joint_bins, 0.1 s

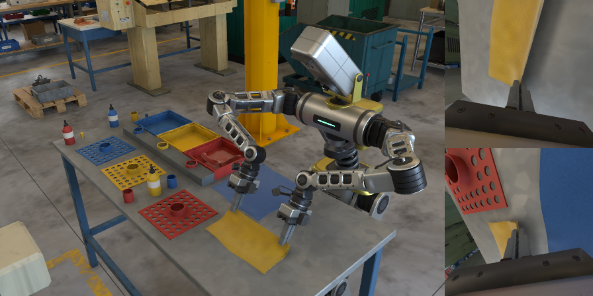R joints 97 33 -113 116 -124 69 4, 466 -104 34, 49 0 -87, -87 0 -49, 3. L joints 101 38 -117 118 -124 65 2, 467 131 36, 49 0 -87, -87 0 -49, 3. Torso joints 375. Base. Camera 1218 782 904, -55 -69 -47, -77 64 -4

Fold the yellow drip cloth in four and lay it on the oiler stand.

125 129 126 134 116 130 137 6 125 128 126 134 115 132 137 6 128 128 128 128
